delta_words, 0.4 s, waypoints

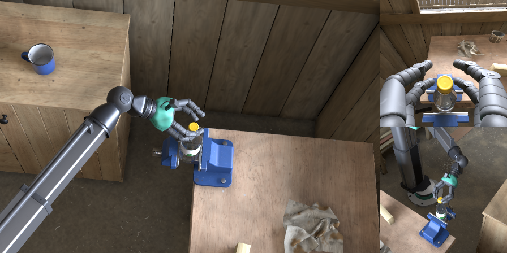R 131 1506 693, 88 46 -6, -7 0 -100, 35, tips 18 -26 146, 18 25 146, -18 26 147, -18 -26 146. Camera 2679, 7 91 41, 100 -7 0

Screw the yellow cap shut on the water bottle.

R down 1 away 2 ccw 26 open 5t500499500i500503500m500502500r500497500
